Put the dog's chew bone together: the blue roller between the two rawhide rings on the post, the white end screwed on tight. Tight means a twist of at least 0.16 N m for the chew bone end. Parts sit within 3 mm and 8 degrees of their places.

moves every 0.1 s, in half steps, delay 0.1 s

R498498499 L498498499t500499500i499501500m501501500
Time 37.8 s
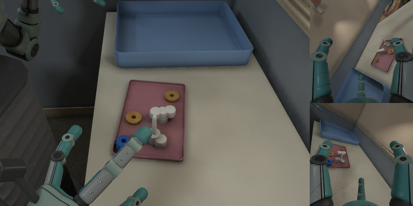C546 R490581303551507586586499449142t500418647i571541647m429541647e413626235 L453575429576507435437531429142t500582647i571459647m429459647e385635451

L507506495503498504500t500491500i492505500m508505500
L522518489507498508500t500488500i490506500m510506500
L545536478513496514500t500489500i490505500m510505500
L567556469519492521500t500492500i490505500m509505500
L585570461524490528500t500494500i490506500m510506500
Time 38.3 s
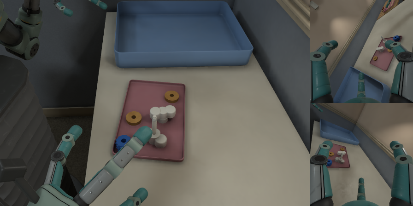C546 R490581303551507586586499449142t500418647i571541647m429541647e413626234 L457578428576512436436531429124t500570647i561465647m439465647e385634452

L596580457527490532500t500495500i491506500m509506500e531472536
L601584455528490532500t500495500i491506500m509506500e547466544
L602586454528488532500t500493500i490506500m510505500e564460546
L602586451530488533500t500492500i490505500m510505500e577452551
L600584450530486533500t500491500i490506500m510505500e594446548
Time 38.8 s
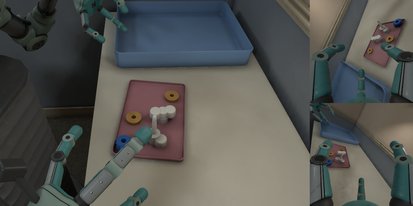C546 R490581303551507586586499449142t500418647i571541647m429541647e413626234 L478597419574540447434530431092t500559647i545475647m455474647e391629459

L602584449530488533500t500491500i496502500m504502500e611442541
L603586452530488533500t500492500i496502500m504503500e626442531
L605586453530488533500t500492500i497502500m503502500e639444515
L604586454531486532500t500498499i495503499m505503499e645452493
L602584454529486531500t500490498i484509496m516509496e646452478
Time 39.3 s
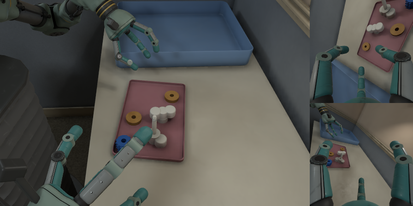C546 R490581303551507586586499449142t500418647i571541647m429541647e413626234 L497614410566564461433528432073t500547647i537479647m463478647e413618466

L600582454529488531500t500498500i498501500m502501500e642448469
L584568462525490526500t500489499i492505498m509505498e621448470
L566550473519492521500t500500501i508496502m493496502e593454476
L540530482512494513500e563464483
L522516491507496508500e538476492
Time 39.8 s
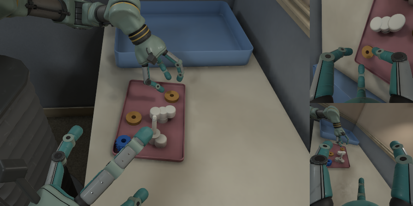C546 R490582303551507586586499449142t500418647i571541647m429541647e413626234 L516631401553582480432527432057t500538646i531483646m470482646e438609461

L511506497i503498500e520484497
L505502498e511486501
Le505488503
hold
hold
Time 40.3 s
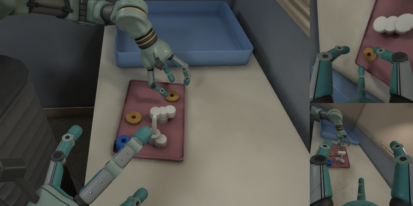C546 R490581303551507586586499449142t500418647i571541647m429541647e413626234 L518633401551584483432527431065t500541647i536480647m465480647e443604461

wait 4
L496494500
hold
hold
hold
L498498499
L504510497e504500497
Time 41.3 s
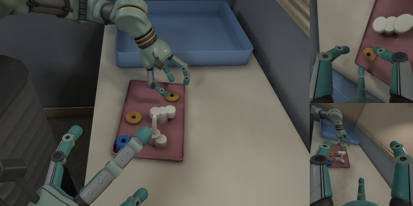C546 R490581303551507586586499449142t500418647i571541647m429541647e413626234 L518632400551584482432527431066t500541647i536480647m465480647e443604461

L509522496e505500498
L513536496e503506495
L513542496
L508540497
L504534497
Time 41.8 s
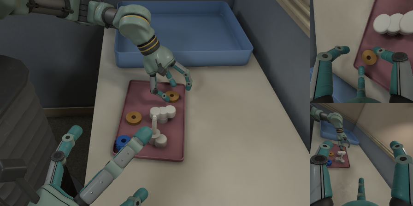C546 R490581303551507586586499449142t500418647i571541647m429541647e413626234 L520638400551584482432527431066t500541647i536480647m465480647e444604461

L498520499
L498508499501500498500
hold
hold
Lt500501500
hold
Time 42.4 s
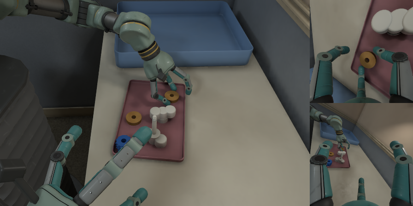C546 R490581303551507586586499449142t500418647i571541647m429541647e413626234 L521642400552584482432527432065t500540647i536480647m465480647e443606460

Lt500495500i496502500m505503500
hold
L497502501t500495500i496502500m505503500
Lt500495500i495502500m504503500
Li495502500
Li496502499m504503498
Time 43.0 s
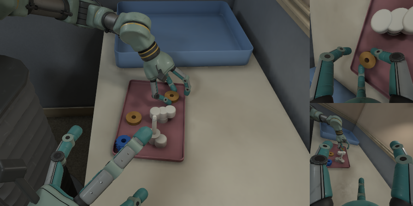C546 R490581303551507586586499449142t500418647i571541647m429541647e413626234 L521642400552584483432527432052t500533646i530482647m471483647e443606460

L500498500t500493498i491505497m511506496
Lt500489496i487508495m515509494
Lt500491497i492505497m510507496
L498498499t500492498i497502499m506509498
Lt500495499i503498502m501509499
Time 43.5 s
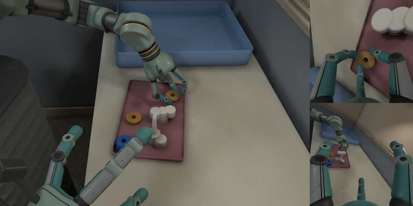C546 R490581303551507586586499449142t500418647i571541647m429541647e413626234 L521642400552584483433527432038t500531646i518489643m478482645e443607460

Lt500497500i505497503m499508500
Lt500498500i506497503m500506500
L498500499t500498500i505497502m501504500
L498490499t500499499m501503499
L498472499t500499500i503498500
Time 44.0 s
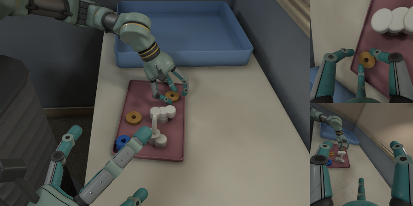C546 R490581303551507586586499449142t500418647i571541647m429541647e413626234 L521642400552584483433528432045t500531646i525486646m473484647e442607460

L494446490500504500500m502503499
L489424474500508500500t500499500i502499500
L480416447500516500500m501502499
L474422424500524500500
L468430405500530500500
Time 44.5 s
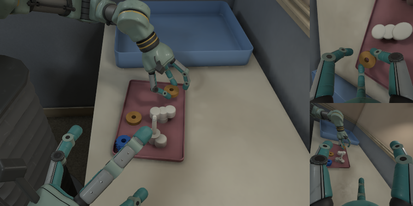C546 R490581303551507586586499449142t500418647i571541647m429541647e413626234 L519631395551584480429527435048t500533647i527484646m473484647e446602460

L463434396500532500500t500497499i499501500m503503500e560470461
L463436396500532500500t500496499i498501499m504503499
L463438398500530500500i498502499m505504499
L467446411500526500500i499501500m504504499
L473458430500522500500t500498499m502504499
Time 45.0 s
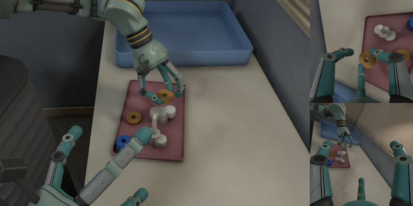C546 R490581303551507586586499449142t500418647i571541647m429541647e413626234 L512619374546584470417528451046t500532647i526485645m473484647e458596453

L482470452i501499500m501503499
L490482472500510500500i502499500
L493490487t500498500m501502500
L496494495t500496499i499500500m503504499
L496496498t500495499i496502499m506505498
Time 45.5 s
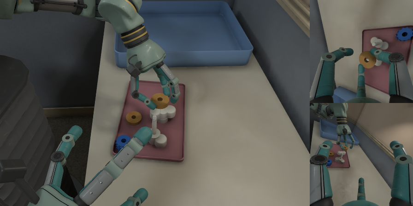C546 R490581303551507586586499449142t500418647i571541647m429541647e413626234 L509614366543584466413528459048t500532646i527485646m473484647e464593447

hold
Lt500496499i498501499m504505498
Lt500497499i501499500m502504499
Lt500498499i502499501m501504499
Lt500499500i503498502m501503500
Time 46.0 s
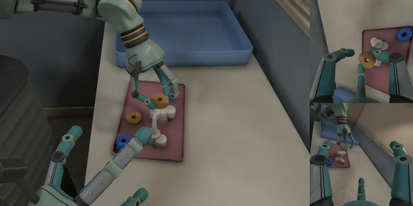C546 R490581303551507586586499449142t500418647i571541647m429541647e413626234 L509614366543584466413528459045t500532646i524486645m474484647e464593447

Li502499501
Lt500497499m503504499
L497496496t500498500m502503499
L491498482
L487500464i501500500m501502499e520492479
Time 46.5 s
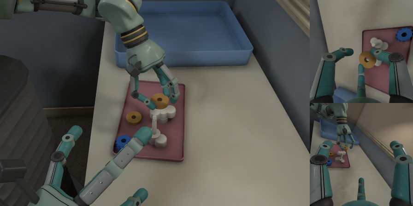C546 R490581303551507586586499449142t500418647i571541647m429541647e413626234 L509614366543584466413528459047t500533647i526485646m473484647e464593447

L481504450e526494466
L480508447i501499500e526490466
L484514460t500499499e517494480
L489520478m502502500e507498490
L495524493e498506499
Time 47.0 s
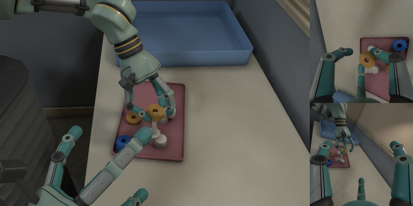C546 R490581302551507586586499449142t500418647i571541647m429541647e413626234 L506616357543584466413528459048t500533647i527484646m472484647e468591442

L496528498t500496499i497502499m504503499
L497534501t500493499i495503499m507505498
L497540501
L497548501t500496499m505505498
L497556501t500497499i501500500m502505499
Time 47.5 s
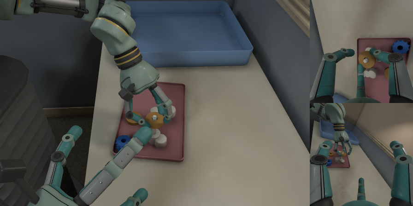C546 R490581303551507586586499449142t500418647i571541647m429541647e413626234 L506622357543584466413528459044t500531647i524486645m474483647e467594442

L499556502t500498499i503499500m501505499
L499550502t500498499m501504499
L497534501t500499500i503498501
Lm501502500
hold
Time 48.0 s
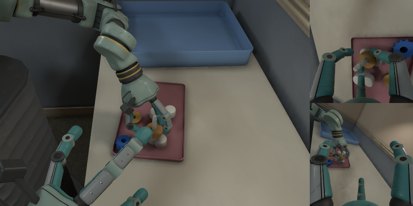C546 R490581303551507586586499449142t500418647i571541647m429541647e413626234 L506633357543584466413528459047t500532647i526485646m473484647e463600443

hold
L498498499
Li501499500
Lt500499500m501501500
Lt500501500i499500500m501500500
Lt500502500i501500500m499499500
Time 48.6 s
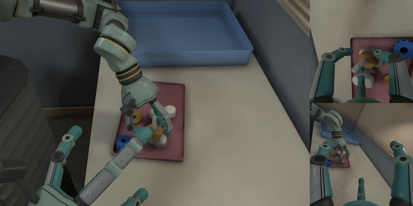C546 R490581302551507586586499449142t500418647i571541647m429541647e413626234 L506634357543584466413528459049t500533647i528484646m472483647e463600443

Lt500503500i502499500m497499500
Lt500504500i504498500m496498500
Lt500506500i506496500m493496500
Li505497500m495497499
Lm497499499
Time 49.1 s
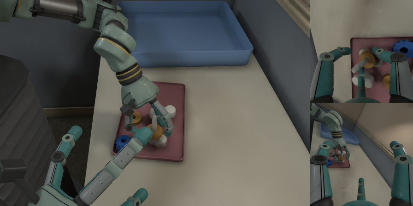C546 R490581302551507586586499449142t500418647i571541647m429541647e413626234 L506633357543584466413528459060t500539647i532481646m467480648e463600443

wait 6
L497488501
L497470501
L499446502
L500424500
L497408501e528454490
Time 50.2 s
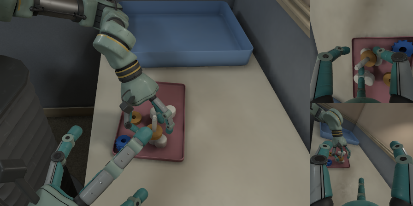C546 R490581303551507586586499449142t500418647i571541647m429541647e413626234 L506630357543584466413528459064t500540647i534480646m465480647e464598443

L492398498e530446490
L469414491500506500500
L437448479500516500500
L407490471499524502500
L394520466499528502500
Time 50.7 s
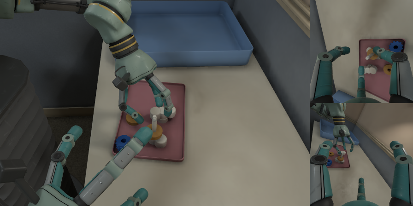C546 R490581302551507586586499449142t500418647i571541647m429541647e413626234 L502613355542584465412528461064t500540647i534480646m465480647e469588441

L407544471499524502500
L436568481
L467576490500508500500e473560504
L486568497
L494546499
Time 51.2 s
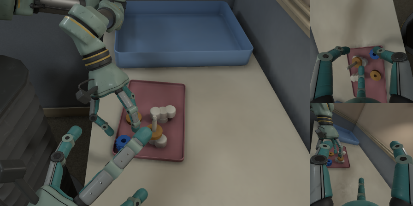C546 R490581302551507586586499449142t500418647i571541647m429541647e413626234 L486622350536584459407527474064t500540647i534480646m465480647e467595441

L497526501
L497512501
hold
L497502501
hold
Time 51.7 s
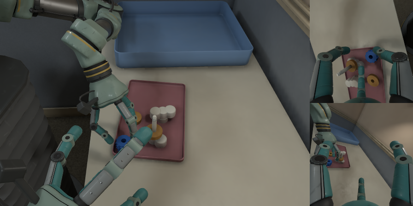C546 R490581302551507586586499449142t500418647i571541647m429541647e413626234 L486629350536584459407527475064t500540647i534480646m465480647e464600441

hold
hold
L500510500
L500524500
L499540502e485518508
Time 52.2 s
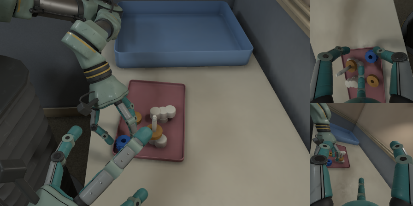C546 R490581302551507586586499449142t500418647i571541647m429541647e413626234 L486630350536584459407527475064t500540647i534480646m465480647e464600441

L499544502e487508512
L497542501e494496512
L499534502e498490513
L497520501e502490510
hold
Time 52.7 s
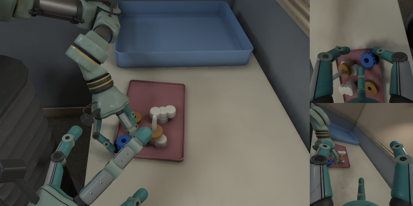C546 R490581302551507586586499449142t500418647i571541647m429541647e413626234 L486639350536584459407527475064t500540647i534480646m465480647e462601443

L497502501
hold
hold
Lt500496500i497502500m504502500
Lt500495500i496503500
Lt500495500m504503500
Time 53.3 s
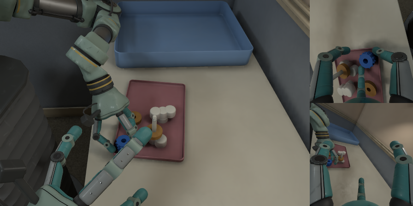C546 R490581302551507586586499449142t500418647i571541647m429541647e413626234 L486639350536584459407527475060t500537647i533481646m467481647e462600444

Lt500495500i496502500m504503500
Lt500496500i496502500m504503500
Lt500499500i498501500m502501500
Lt500494498i493504498m508504497
Lt500489496i488507495m514508494
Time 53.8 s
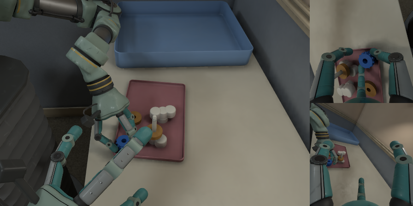C546 R490581302551507586586499449142t500418647i571541647m429541647e413626234 L486640350536584459407527475049t500532647i528484646m471483647e462600444

Lt500487496i486508495m515509494
Lt500488496m512511495
Lt500490497i497502499m508512496
Lt500493498i503498502m504512498
Lt500495499i506496503m501510499
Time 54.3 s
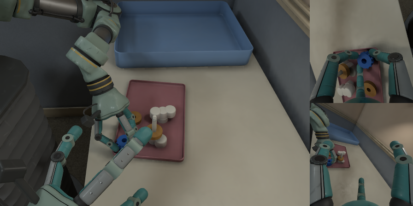C546 R490581302551507586586499449142t500418647i571541647m429541647e413626234 L486640350536584459407527475034t500529646i514492641m477482645e462600444

Lt500496499i507496503m500508499
L497494501t500497499i507496502m501505499
L500480500t500498500m502504500
L501462503i504498501m503503499
L512440513t500495499i500501500m506505498
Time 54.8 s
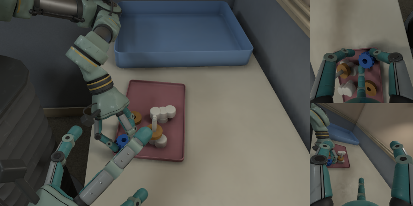C546 R490581302551507586586499449142t500418647i571541647m429541647e413626234 L486639350536584459407527475044t500531647i523487645m472484646e462600444

L524424528i499501500
L537414541m505504499
L546410551t500496499i500499500m503504499
L547410553t500497499i501499501
L544416550t500498499i502498501m502503500
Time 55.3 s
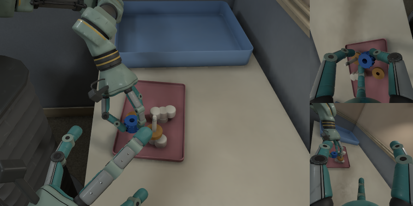C546 R490581302551507586586499449142t500418647i571541647m429541647e413626234 L492623357536584459407527475044t500531647i523487645m472484647e464590448

L535432541i503499500
L526450529t500498499i502499500m501502499
L516470517m502503499
L508482511t500496499i498501500m505505498
L502490505t500493498i494503498m509507497
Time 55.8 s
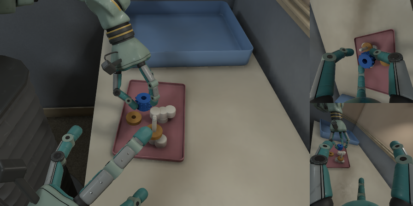C546 R490581303551507586586499449142t500418647i571541647m429541647e413627234 L499612364536584459407527475046t500531646i526485646m471484647e463581454

L499494502t500492498i493504498m510507497
Lm509507497
Lt500494499i499500500m506507498
Lt500496499i503498501m503506499
Lt500497499i504498501m502506499
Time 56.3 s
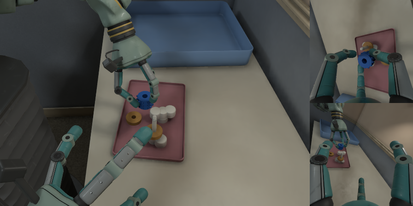C546 R490581303551507586586499449142t500418647i571541647m429541647e413627234 L499612364536584459407527475040t500530647i519489644m474483646e462580454

Lt500498499i505498501m501505499
Li504498501m501503499
Lt500498499
Lt500497499i501499501m503503499
L504498493t500495499i497502500m507505498
L514498480t500493498i495503498m509506497
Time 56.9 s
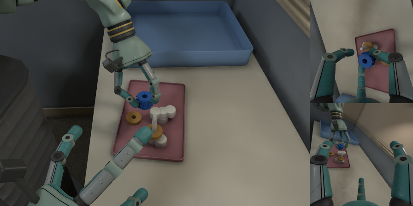C546 R490581303551507586586499449142t500418647i571541647m429541647e413626234 L499612364536584459407527475046t500531646i525486646m472484647e462580454

L525500468
L534502459t500495499i499500500m505506499
L531508462t500497499i502499501m502506499
L521514472i503498501m501505499
L509522487t500498499i503498501m501504499
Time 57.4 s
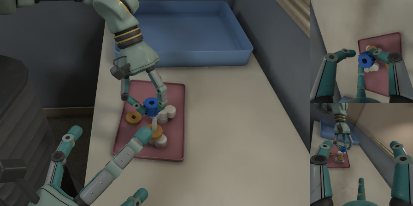C546 R490581303551507586586499449142t500418647i571541647m429541647e413626234 L504613358536584459407527475042t500530647i522487645m473483647e467581448

L500524496i503498501m502503499
L497526501m503503499
L497526501t500496499i499501499m506505498
L499532502t500495499i497502499m507505498e491530500
L497542501t500494499i496502499m507506498
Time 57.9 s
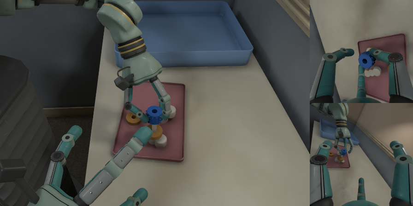C546 R490581303551507586586499449142t500418647i571541647m429541647e413626234 L505617356536584459407527475046t500531646i525485646m472484647e467584447

L498548499
L498548499t500495499i499500500m505506498
L498538499t500497499i502499501m503505499
L499522502i503499501m502504499
Lt500498499i503498501m501503499
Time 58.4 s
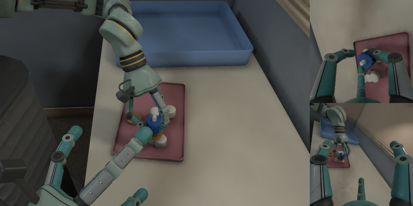C546 R490581303551507586586499449142t500418647i571541647m429541647e413627234 L505627356536584459407527475042t500531647i522487645m473484647e465590447

Li503498500
L497498501
Li501500500m503503499
Li499501500
Lt500499500i499500500m501501500
Lt500501500i500499500m499500500
Lt500503500i502498500m498499500
Lt500504500i504498500m497498500
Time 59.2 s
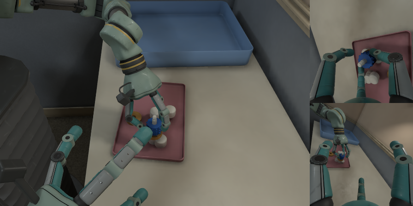C546 R490581303551507586586499449142t500418647i571541647m429541647e413627234 L505628357536584459407527475046t500531647i525485646m472483647e464591447

Lt500504500i505498500m496498500
Lt500505500i506497501m496498500
Li505497501
hold
Li502499500
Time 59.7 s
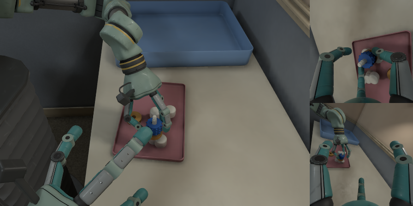C546 R490581303551507586586499449142t500418647i571541647m429541647e413627234 L505628357536584459407527475060t500538647i532481647m467480647e464591447

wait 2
Li501500500
hold
L498496499
L498482499
L495466502
L484450514500496500500
L466446532500490500500
L446456553500482500500
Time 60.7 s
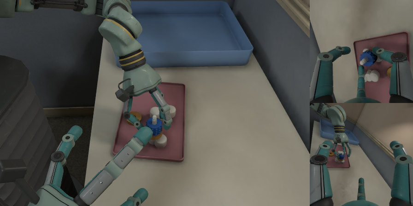C546 R490581302551507586586499449142t500418647i571541647m429541647e413627234 L505625357536584459407527474062t500539647i534481647m466480647e465589447

L427474568498478499500
L421498576500478500500
L425520572500478500500
L447546551
L469564529
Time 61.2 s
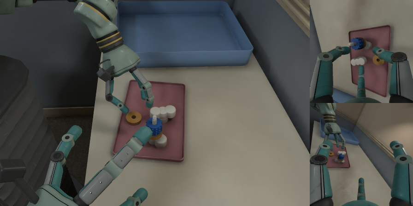C546 R490581303551507586586499449142t500418647i571541647m429541647e413627234 L492620370542584464412528462062t500539647i534481647m466480647e457585459

L486564511
L495550502500498500500
L497532501
L498516499
L498508499
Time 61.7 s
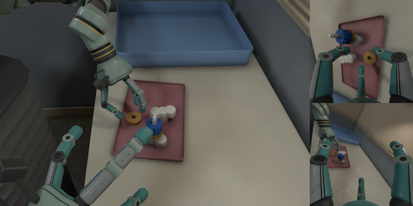C546 R490581303551507586586499449142t500418647i571541647m429541647e413627234 L489632373543584466413527458062t500539647i534481647m466480647e451590462

hold
hold
hold
hold
L503508504
L510522507
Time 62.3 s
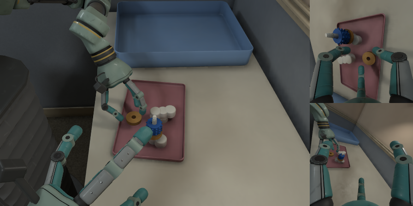C546 R490581303551507586586499449142t500418647i571541647m429541647e413627234 L489633373543584466413527458062t500539647i534481647m466480647e451591462

L512536511
L512542511502502501500
L507538508
L503532504
L500520500
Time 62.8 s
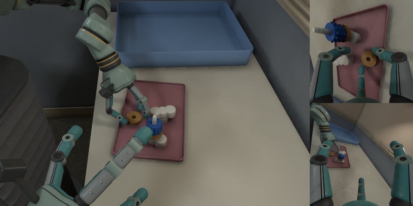C546 R490581303551507586586499449142t500418647i571541647m429541647e413627234 L491639375542584466413527459062t500539647i534481647m466480647e449593463

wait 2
Lt500501500
hold
Lt500502501
Lt500496501i496502500m504503500
hold
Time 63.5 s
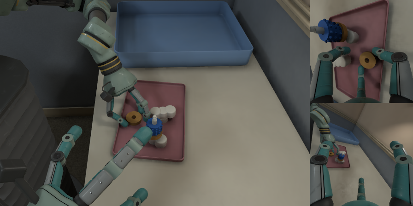C546 R490581303551507586586499449142t500418647i571541647m429541647e413627234 L491642375542584466413527459061t500538646i534481647m467480647e448594463

L500502500t500495500i496502500m504503500
Lt500499500i499501500m501501500
Lt500494498i493504498m507505498
Lt500489497i487507496m514508495
Lt500487496i485509494m517510494
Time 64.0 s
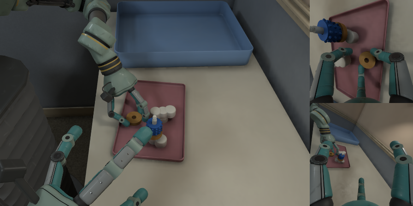C546 R490581303551507586586499449142t500418647i571541647m429541647e413627234 L491642375542584466413527459051t500533646i529484646m470483647e448594463

Li490506496m514511494
L497498501t500490497i497502499m509512496
L497500501t500493498i503498502m504511498
Lt500495499i507496503m501510499
Lt500496499i507496503m500508499
